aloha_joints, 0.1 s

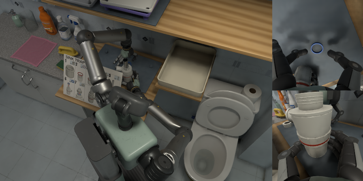R joints 56 -13 -94 94 2 -36 147, 332 446 47, 25 94 -22, 97 -26 2, 61, tips 0 -45 145, 23 37 146, 0 34 146, -23 33 146. L joints -9 125 -13 104 -58 27 -82, 407 564 33, 1 0 -100, 97 -24 1, 52, tips 0 36 133, 23 -103 129, 0 -34 133, -23 -102 129. Torso joints 593. Base. Camera -128 -430 1339, 28 48 -83, 83 -56 -4
[-0.161, 2.177, -0.218, 1.821, -1.015, 0.476, -1.439, 0.41, 0.000, 0.036, 0.133, 0.023, -0.103, 0.129, 0.000, -0.034, 0.133, -0.023, -0.102, 0.129, 0.970, -0.220, -1.649, 1.637, 0.042, -0.622, 2.563, 0.48, 0.000, -0.045, 0.145, 0.023, 0.037, 0.146, 0.000, 0.034, 0.146, -0.023, 0.033, 0.146, 0.593, 0.000, 0.000, 0.000]

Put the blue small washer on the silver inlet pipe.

[-0.162, 2.170, -0.222, 1.827, -1.010, 0.462, -1.436, 0.39, 0.000, 0.037, 0.135, 0.023, -0.102, 0.129, 0.000, -0.032, 0.132, -0.023, -0.102, 0.129, 0.971, -0.220, -1.651, 1.637, 0.046, -0.621, 2.560, 0.36, 0.000, -0.011, 0.138, 0.023, 0.019, 0.142, 0.000, 0.019, 0.143, -0.023, 0.019, 0.143, 0.593, 0.000, 0.000, 0.000]
